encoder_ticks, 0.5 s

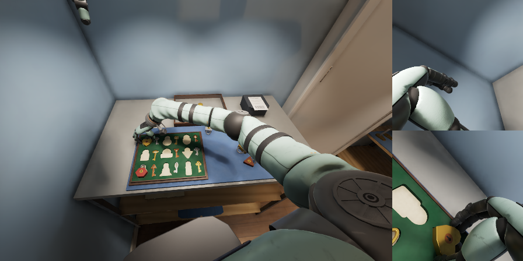R joints 68 24 -62 62 102 -61 -16, 555 17 34, 0 0 -100, 28 96 0, 45, tips 14 9 104, 20 67 105, 5 68 105. L joints 150 42 -102 83 132 -100 100, 479 28 515, 13 15 -98, -98 -10 -15, 81, tips 13 10 103, 18 -89 104, 3 -90 105. Torso joints 289. Base. Head -22 45. Camera 109 -31 565, 60 -27 -75, -38 -93 3
2820,2316,1345,2758,3203,1357,1861,45,14,9,104,20,67,105,5,68,105,3752,2524,886,2995,3554,909,3191,81,13,10,103,18,-89,104,3,-90,105,289,0,0,2048,1795,2557

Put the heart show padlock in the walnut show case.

2819,2314,1343,2756,3201,1358,1861,56,13,7,104,20,77,105,6,76,106,3752,2525,887,2995,3554,910,3190,81,13,10,103,18,-89,104,3,-90,105,289,0,0,2048,1796,2557
